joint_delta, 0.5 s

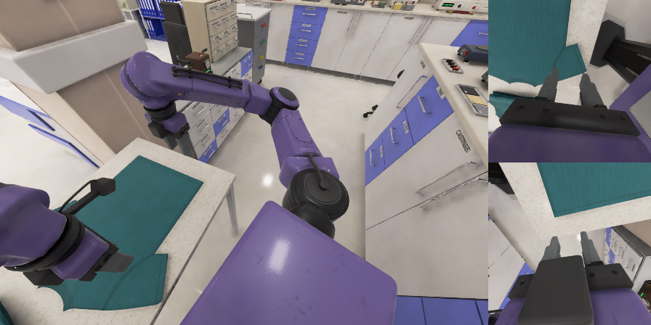R joints 91 53 111 109 -26 -143 13, 461 -218 172, 0 0 -100, 98 18 0, 42. L joints 132 33 77 123 96 97 -26, 329 52 172, 0 0 -100, -98 -18 0, 42. Torso joints 631. Base. Head -53 52. Camera 95 -59 540, 37 -49 -79, -80 -60 0

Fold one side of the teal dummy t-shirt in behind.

R501504498503500501503500 L500499501498501501494500 B500500521
